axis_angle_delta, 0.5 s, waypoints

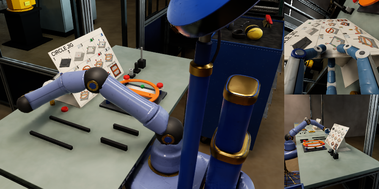R 615 -79 129, 3 -99 -10, 2 10 -99, 28, tips 0 -22 147, 19 11 146, -19 11 147. Base. Camera -188 760 747, 37 -76 -53, -90 -44 0

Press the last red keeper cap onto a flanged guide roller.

position: 0.0 0.0 0.0; gripper: 1.2; thumb: 0.0 0.8 0.0; index: -0.7 -0.4 0.0; middle: 0.7 -0.5 0.0
base: 0.0 0.0 0.0
